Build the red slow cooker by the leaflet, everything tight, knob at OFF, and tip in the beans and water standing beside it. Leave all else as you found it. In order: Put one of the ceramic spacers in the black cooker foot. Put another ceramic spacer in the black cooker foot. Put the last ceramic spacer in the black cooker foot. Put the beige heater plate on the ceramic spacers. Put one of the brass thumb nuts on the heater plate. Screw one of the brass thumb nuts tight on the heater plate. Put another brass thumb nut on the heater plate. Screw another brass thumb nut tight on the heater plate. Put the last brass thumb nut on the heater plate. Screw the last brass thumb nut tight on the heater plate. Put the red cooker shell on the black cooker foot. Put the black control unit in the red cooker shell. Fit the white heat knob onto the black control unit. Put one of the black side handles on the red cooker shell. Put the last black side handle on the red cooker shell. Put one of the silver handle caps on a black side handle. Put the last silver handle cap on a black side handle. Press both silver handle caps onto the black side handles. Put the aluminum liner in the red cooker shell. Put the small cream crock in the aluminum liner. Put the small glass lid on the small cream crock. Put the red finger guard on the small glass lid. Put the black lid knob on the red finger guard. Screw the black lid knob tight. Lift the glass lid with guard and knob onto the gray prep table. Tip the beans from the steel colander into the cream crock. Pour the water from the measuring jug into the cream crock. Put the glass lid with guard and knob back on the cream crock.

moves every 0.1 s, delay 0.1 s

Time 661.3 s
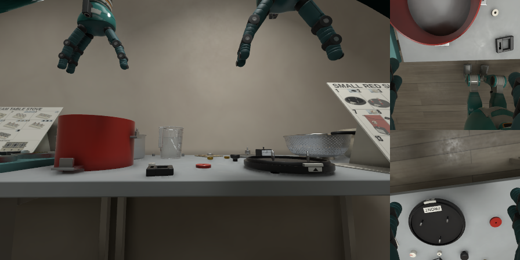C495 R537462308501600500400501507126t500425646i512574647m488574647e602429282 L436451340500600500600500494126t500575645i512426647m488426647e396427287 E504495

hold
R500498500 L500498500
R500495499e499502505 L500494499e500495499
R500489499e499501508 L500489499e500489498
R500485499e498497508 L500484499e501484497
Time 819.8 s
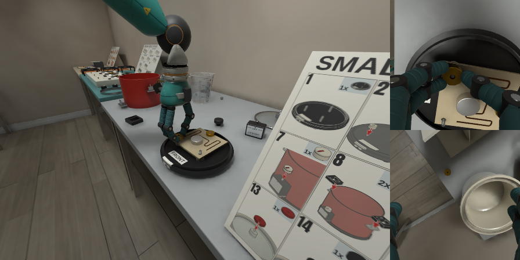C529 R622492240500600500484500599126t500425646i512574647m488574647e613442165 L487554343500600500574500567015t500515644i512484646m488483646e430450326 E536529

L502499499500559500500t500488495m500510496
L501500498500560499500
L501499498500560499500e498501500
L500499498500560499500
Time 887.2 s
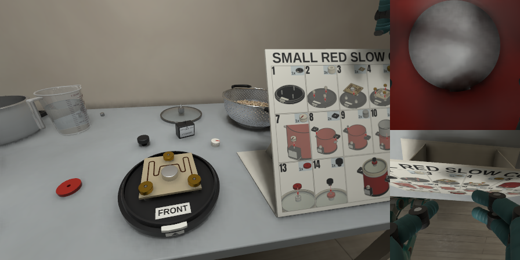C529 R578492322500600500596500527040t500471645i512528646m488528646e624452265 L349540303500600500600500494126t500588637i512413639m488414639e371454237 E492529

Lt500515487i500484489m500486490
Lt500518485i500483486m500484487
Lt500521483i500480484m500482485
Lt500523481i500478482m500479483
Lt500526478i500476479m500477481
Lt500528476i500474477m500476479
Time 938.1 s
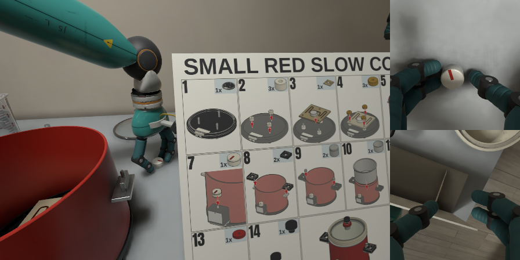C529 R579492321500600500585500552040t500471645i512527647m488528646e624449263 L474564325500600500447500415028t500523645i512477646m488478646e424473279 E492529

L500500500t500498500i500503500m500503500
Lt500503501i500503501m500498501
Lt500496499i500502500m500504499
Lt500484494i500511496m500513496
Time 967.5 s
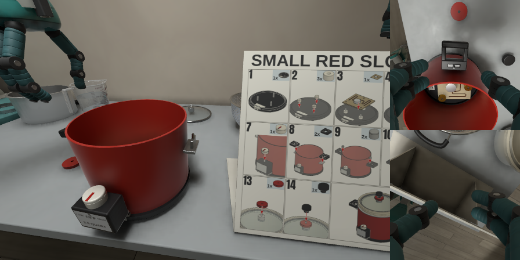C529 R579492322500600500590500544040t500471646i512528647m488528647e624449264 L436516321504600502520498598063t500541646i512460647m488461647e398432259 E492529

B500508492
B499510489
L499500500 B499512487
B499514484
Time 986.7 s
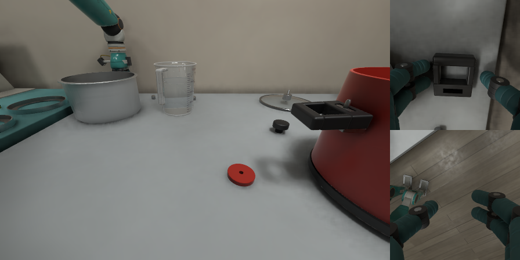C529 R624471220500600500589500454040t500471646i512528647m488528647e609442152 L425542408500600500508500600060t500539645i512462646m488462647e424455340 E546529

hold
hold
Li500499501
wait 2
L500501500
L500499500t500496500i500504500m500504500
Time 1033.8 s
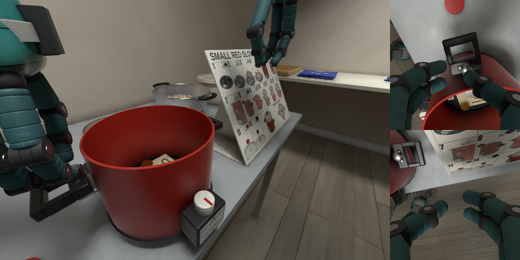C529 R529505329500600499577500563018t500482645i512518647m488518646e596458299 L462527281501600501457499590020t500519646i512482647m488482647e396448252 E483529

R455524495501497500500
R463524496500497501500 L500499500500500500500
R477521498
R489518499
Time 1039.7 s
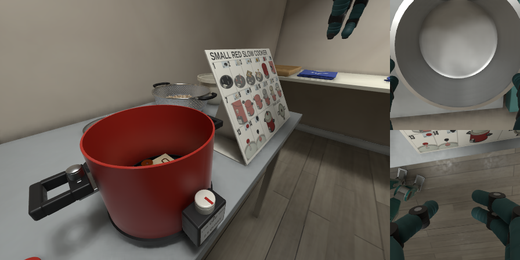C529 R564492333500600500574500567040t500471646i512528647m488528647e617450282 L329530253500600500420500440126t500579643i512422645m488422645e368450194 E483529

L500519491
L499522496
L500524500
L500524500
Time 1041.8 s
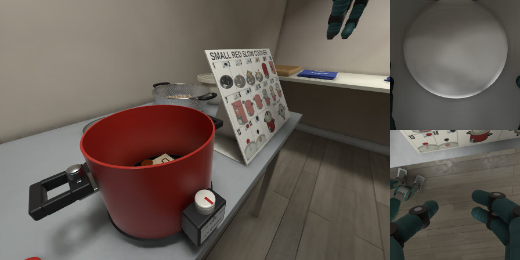C529 R564492333500600500574500567040t500471646i512528647m488528647e617450282 L329547250500600500420500440126t500582639i512418644m488418644e367455196 E483529

Li500465464m500467468
Li500466466m500469469
Li500468467m500470470
Li500469469m500472472
Li500471470m500473473
Lt500537465i500472471m500474474
Lt500537465i500473472m500475474
Li500473471m500475474
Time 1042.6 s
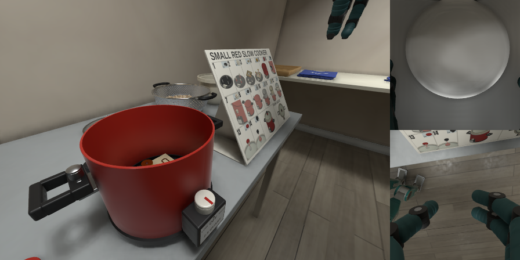C529 R564492333500600500574500567040t500471646i512528647m488528647e617450282 L329547250501600501420501440126t500583638i512420645m488419645e367455196 E483529

Li500472471m500474474
Lt500536465i500471470m500474473
Li500471470m500474473
Li500471470m500473473
Li500471470m500474473
Lt500536465i500471470m500473473
Li500471470m500474473
Li500471470m500473473
Lt500536465i500471470m500474473
Li500471470m500473473
Li500471470m500474473
Li500471470m500473473
Lt500536464i500471470m500474473
Li500471470m500473473
Lt500536464i500471470m500474473
Lt500536464i500470470m500473473
Lt500536464i500470470m500474473
Lt500536464i500470470m500473473
Lt500537464i500470470m500474473
Li500470470m500473473
Li500470470m500474473
Lt500537463i500470470m500473473
Lt500537463i500470470m500474473
Lt500537463i500470470m500473473
Lt500537463i500470470m500474473
Lt500537463i500470470m500473473
Lt500537463i500470470m500474473
Lt500537463i500470470m500473473
Lt500537463i500470470m500474473
Lt500537463i500470470m500473473
Lt500537463i500470470m500474473
Lt500537463i500470470m500473473
Lt500537463i500470470m500474473
Lt500537463i500470470m500473473
Lt500537463i500470470m500474473
Lt500537463i500470470m500473473
Lt500537463i500470470m500474473
Lt500537463i500470470m500473473
Lt500537463i500470470m500474473
Lt500537463i500470470m500473473
Lt500537463i500470470m500474473
Lt500537463i500470470m500473473
L499497500t500537463i500470470m500474473
L499489500t500537463i500470470m500473473
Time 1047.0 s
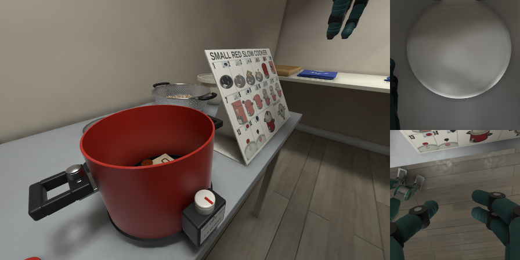C529 R564492333500600500574500567040t500471646i512528647m488528647e617450282 L329547250501600501420501440126t500586637i512421646m488421646e367455196 E483529

L501478501499501501500i500470470m500473473
L504468502t500536464i500470470m500472473
L508462503500504500500t500536464i500470470m500473473
L514457505500509500500t500536464i500469469m500472472
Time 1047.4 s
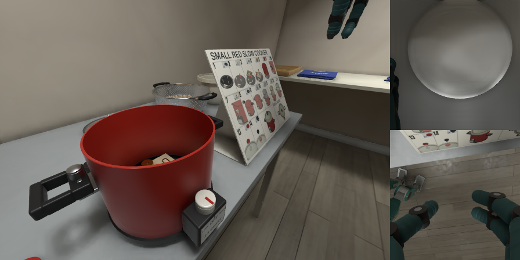C529 R564492333500600500574500567040t500471646i512528647m488528647e617450282 L330537250500600500419500441126t500586637i512422646m488422646e368450192 E483529

L518455506500513500500i500469470m500473473
L520455508500514500500t500536464i500469469m500472472
L521456508500514500500i500469470m500473473
L523457508499513500500t500536464i500469469m500472472
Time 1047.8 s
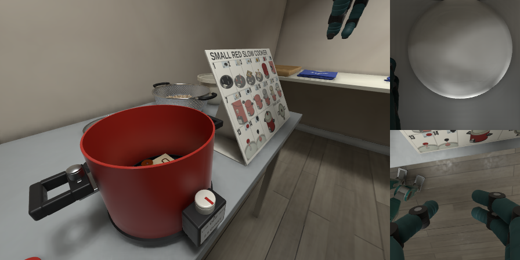C529 R564492333500600500574500567040t500471646i512528647m488528647e617450282 L336520253500600500411500455126t500586637i512422646m488422646e369446188 E483529

L527462509499514499500i500469470m500473473
L534475512500514499500t500536464i500469469m500472472
L541486514500514500500i500469470m500473473e503492503
L545493515500513500500t500536464i500469469m500472472e501494507
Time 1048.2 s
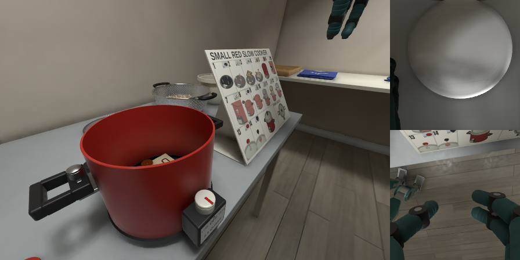C529 R564492333500600500574500567040t500471646i512528647m488528647e617450282 L350505258500600500403500476126t500586637i512422646m488422646e370443186 E483529

L547495517500513499500i500469470m500473473
L547499516499513499500t500536464i500469469m500472472
L547497516500513500500i500469470m500473473
L547497516500514500500t500536464i500469469m500472472
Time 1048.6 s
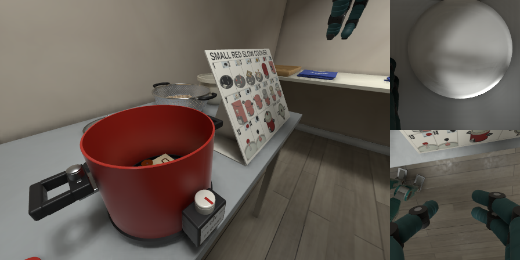C529 R564492333500600500574500567040t500471646i512528647m488528647e617450282 L370503265500600499400500495126t500586637i512422646m488422646e370442192 E483529

L547497516500514499500i500469470m500473473
L547497516500513499500t500536464i500469469m500472472
L547497516500513499500i500469470m500473473e504495527
L547498516500513500500t500536464i500469469m500472472e506494530
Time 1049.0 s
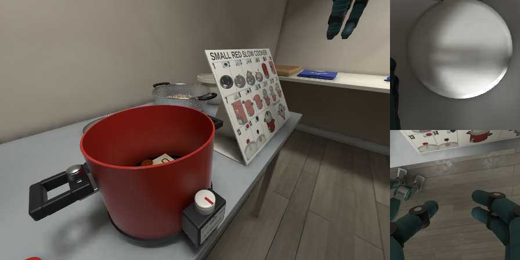C529 R564492333500600500574500567040t500471646i512528647m488528647e617450282 L390502272500600499401500516126t500586637i512422646m488422646e371441202 E483529

L547497516500513500500i500469470m500473473e507495531
L547498516500514499500t500536464i500469469m500472472e509497534
L546497517500514499500i500469470m500473473e511497535
L546498516500513500500t500536464i500469469m500472472e514496537
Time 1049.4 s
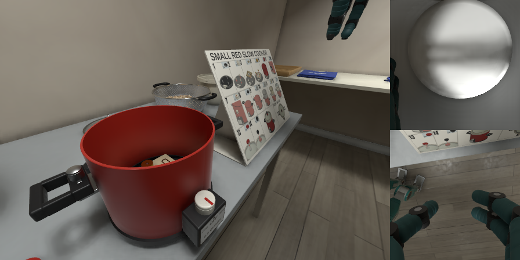C529 R564492333500600500574500567040t500471646i512528647m488528647e617450282 L408502278500600499405500533126t500586636i512422646m488422646e374439213 E483529

L546497516500513500500i500469470m500473473e517495537
L547497516500513499500t500536464i500469469m500472472
L546496516500513499500i500469470m500473473
L546498516500514500500t500536464i500469469m500472472
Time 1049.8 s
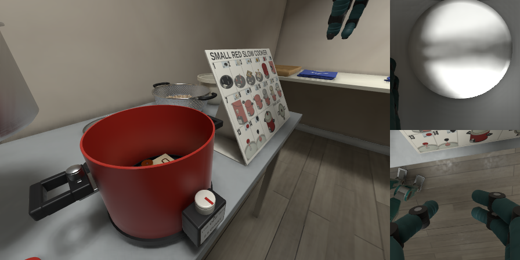C529 R564492333500600500574500567040t500471646i512528647m488528647e617450282 L428501286500600499414501551126t500586636i512422646m488422646e381437229 E483529

L547497517500514500500i500469470m500473473
L547498517500513499500t500536464i500469469m500472472
L547498516500513499500i500469470m500473473
L547497516501513500500t500536464i500469469m500472472e534497530
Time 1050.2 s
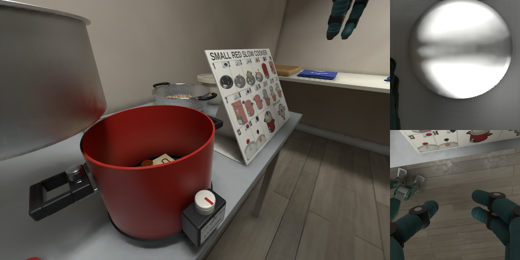C529 R564492333500600500574500567040t500471646i512528647m488528647e617450282 L448500293500600498426501567126t500586637i512422646m488422646e392437245 E483529

L546497516501513500500i500469470m500473473e536496527
L545497516500513499500t500536464i500469469m500472472
L542498515500512499500i500469470m500473473
L536499513501511500500t500536464i500469469m500472472
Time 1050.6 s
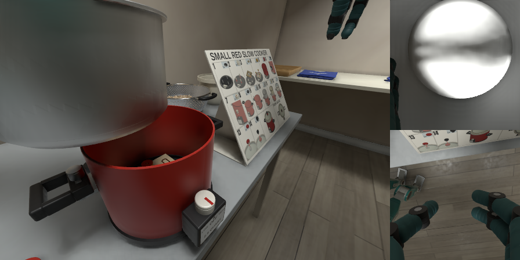C529 R564492333500600500574499567040t500471646i512528647m488528647e617450282 L468499300501600498440502580126t500586637i512422646m488422646e408437257 E483529

L528501510501508500500i500469469m500473473
L517506506501504500500t500536464i500469469m500472472
L507508502500502500500i500469470m500473473
L502505500t500536464i500469469m500472472
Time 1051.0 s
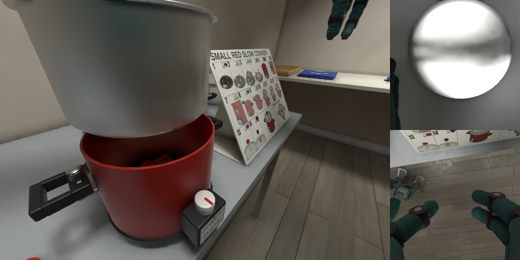C529 R564492333500600500574500567040t500471646i512528647m488528647e617450282 L481501304500600499451501587126t500586637i512422646m488422646e419439264 E483529

Li500469469m500473473
L500499500t500536464i500469469m500472472
Li500469470m500473473
Lt500536464i500469469m500472472
Li500469469m500473473
Lt500536464i500469469m500472472
Li500469470m500473473
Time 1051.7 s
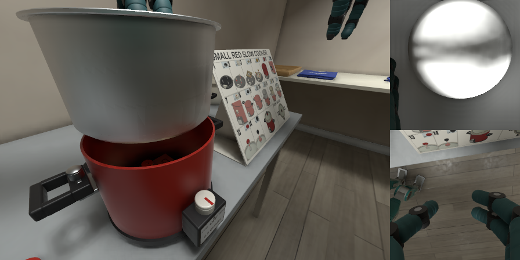C529 R564492333500600500574500567040t500471646i512528647m488528647e617450282 L481502304500600498451502587126t500586637i512422646m488422646e419439264 E483529

Lt500536464i500469469m500472472
Li500469469m500473473
Lt500536464i500469469m500472472
Li500469470m500473473
Lt500536464i500469469m500472472
Li500469469m500473473
Lt500536464i500469469m500472472
Li500469470m500473473
Lt500536464i500469469m500472472
Li500469469m500473473
Lt500536464i500469469m500472472
Li500469470m500473473
L500502500500500499500t500536464i500469469m500472472
L501506500i500469469m500473473
L501509500499500498500t500536464i500469469m500472472
L502509500i500469470m500473473
L501508500499500499500t500536464i500469469m500472472
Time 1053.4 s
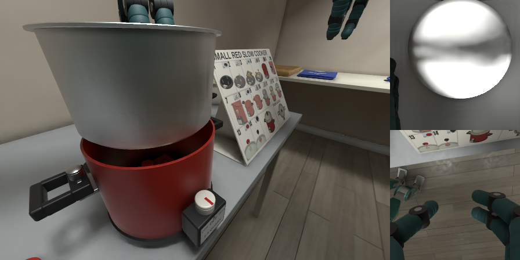C529 R564492333500600500574500567040t500471646i512528647m488528647e617450282 L481505304503600497451504587126t500586637i512422646m488422646e419442264 E483529

L501507499i500469469m500473473
L500507500t500536464i500469469m500472472
L500506500i500469470m500473473
L500506500t500536464i500469469m500472472
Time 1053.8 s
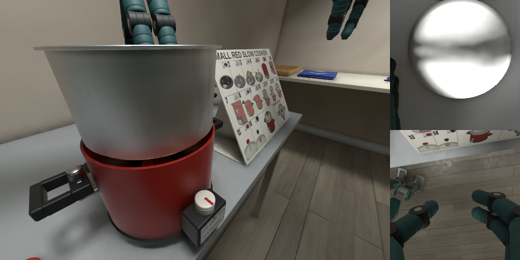C529 R564492333500600500574500567040t500471646i512528647m488528647e617450282 L482508304503600497451504587126t500586637i512422646m488422646e419443265 E483529

L500506500i500469469m500473473
L500505500t500536464i500469469m500472472
Li500469470m500473473
L500500499t500536464i500469469m500472472
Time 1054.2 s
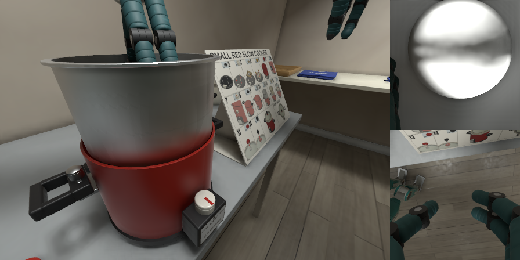C529 R564492333500600500574500567040t500471646i512528647m488528647e617450282 L482510304503600497451504587126t500586637i512422646m488422646e418444265 E483529

Li500469469m500473473
Lt500536464i500469469m500472472
L500500500i500469470m500473473
L500507500t500536464i500469469m500472472
L500517500i500469469m500473473
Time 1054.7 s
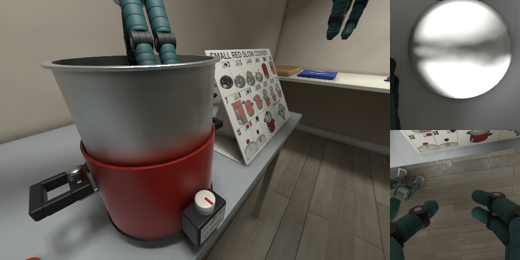C529 R564492333500600500574500567040t500471646i512528647m488528647e617450282 L482512304503600497451504587126t500586636i512422646m488422646e418445265 E483529

L500524500t500536464i500469469m500472472
L500527500i500469470m500473473
L500529500t500536464i500469469m500472472
L500528500i500469469m500473473
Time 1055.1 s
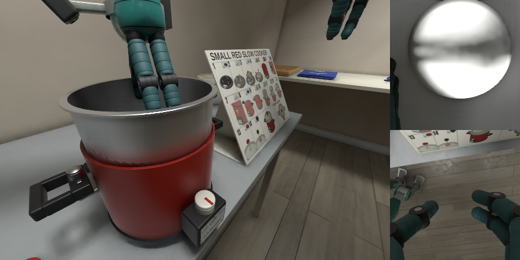C529 R564492333500600500574500567040t500471646i512528647m488528647e617450282 L482522304503600497451504587126t500586636i512422646m488422646e418450266 E483529

L500525500t500536464i500469469m500472472
L500520500i500469470m500473473
L500515500t500536464i500469469m500472472
L500512500i500469469m500473473
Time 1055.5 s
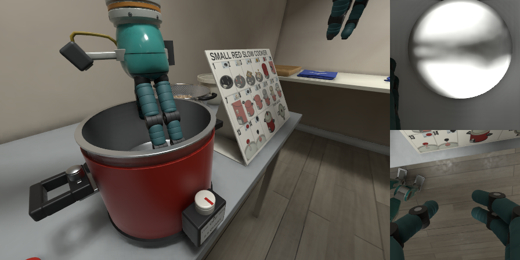C529 R564492333500600500574500567040t500471646i512528647m488528647e617450282 L482532304503600497451504587126t500586636i512422646m488422646e419456268 E483529

L500507500t500536464i500469469m500472472
Li500469470m500473473
Lt500536464i500469469m500472472
Li500469469m500473473
Lt500536464i500469469m500472472
Lt500515491i500496495m500496495
Lt500500502i500500498m500501498
